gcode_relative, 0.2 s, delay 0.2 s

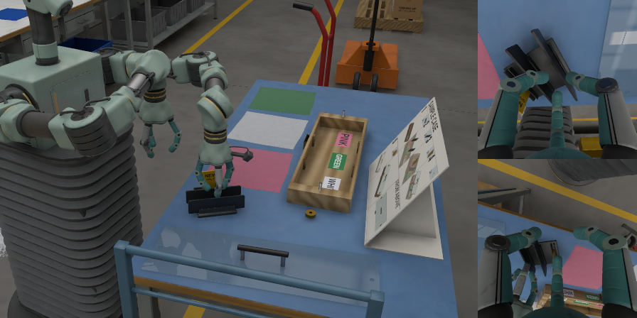R 382 15 154, 0 0 -100, 0 100 0, 55, tips 0 -35 147, 31 18 146, -31 18 146. L 571 6 82, 0 0 -100, 63 -78 0, 31, tips 0 23 147, 20 -12 146, -20 -12 146. Base. Camera 1141 -1010 831, -39 78 -49, 89 45 1

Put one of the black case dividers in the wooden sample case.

T2 G91 G1 X1.0 Y-1.1 Z-7.1 A0.0 B0.0 C0.0 S19.8
T2 M100 (thumb) 0.0 0.5 -1.0
T2 M100 (index) -1.5 1.3 -1.4
T2 M100 (middle) 1.5 1.2 -1.4
